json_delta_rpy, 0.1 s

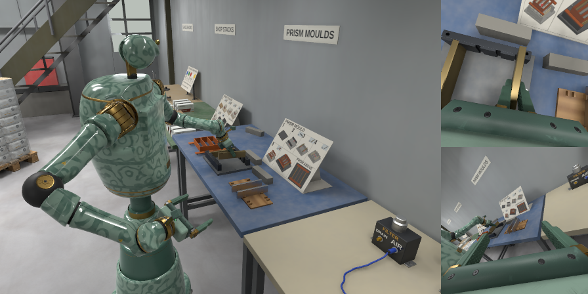R 314 -350 240, 60 80 -7, 72 -58 -39, 110. L 428 423 92, 45 19 -87, 42 -91 1, 14. Base. Camera 432 -1158 807, -4 92 -39, 100 5 0

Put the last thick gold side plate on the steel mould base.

{"left": {"position": {"x": 0.2, "y": 0.5, "z": -2.3}, "grip": 0.00}}
